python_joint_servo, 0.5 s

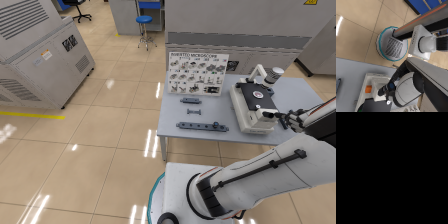R joints 62 9 98 -15 103 106, 382 -389 955, 69 1 -72, -63 50 -59, 12, tips 21 42 176, 22 89 178, 9 63 89, -15 60 80, -31 59 72. Torso joints 377. Base. Camera 14 161 1435, 59 5 -80, 9 -100 0
arm.servo_j([1.079, 0.155, 1.702, -0.254, 1.797, 1.845])
arm.gripper.move(0.012)
arm.move_thumb(0.021, 0.042, 0.176)
arm.move_index(0.022, 0.089, 0.178)
arm.move_middle(0.009, 0.063, 0.089)
arm.move_ring(-0.015, 0.060, 0.080)
arm.move_little(-0.031, 0.059, 0.072)
torso.move(0.377)
base.move(0.000, 0.000, 0.000)

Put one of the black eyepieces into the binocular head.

arm.servo_j([1.063, 0.171, 1.704, -0.238, 1.769, 1.870])
arm.gripper.move(0.000)
arm.move_thumb(0.023, 0.064, 0.170)
arm.move_index(0.025, 0.068, 0.171)
arm.move_middle(0.009, 0.063, 0.090)
arm.move_ring(-0.014, 0.060, 0.080)
